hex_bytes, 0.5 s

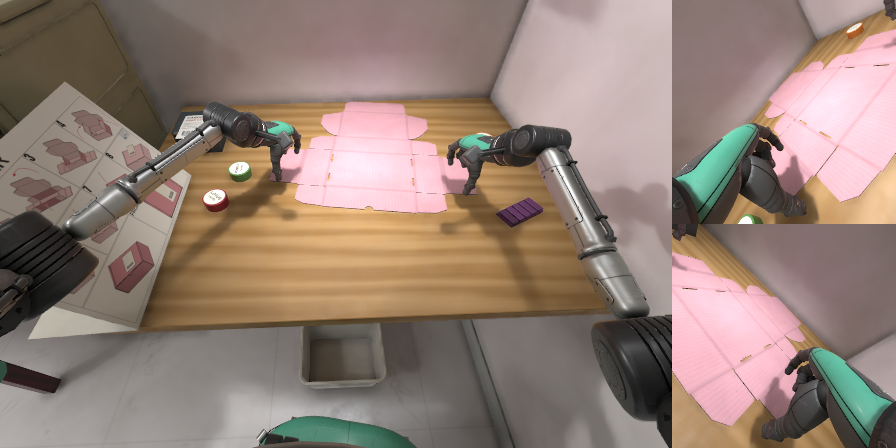R 282 461 532, -4 99 15, -23 -16 96, 51, tips 15 -1 125, 15 86 120, 6 44 75, -10 40 67, -21 39 60. L -122 453 579, 6 99 14, -43 16 -89, 52, tips 15 2 125, 15 -87 122, 6 -43 74, -10 -40 66, -21 -39 59. Base. Head 8 45. Camera 528, -1 77 64, 100 1 0

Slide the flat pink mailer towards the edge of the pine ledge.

81E7EFA92800800800BAF80E8CB73D80C77979B80080080080080080080080080081E811A13800800800BA380D72973980D885785800800800800800800800800800800800800800800
